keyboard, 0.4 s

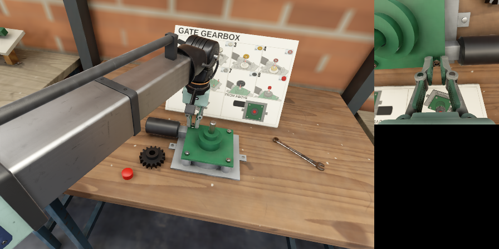R 48 444 496, 0 100 0, -98 0 18, 12. Base. Camera 512, 4 68 74, 100 -6 0

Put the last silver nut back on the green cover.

> z15
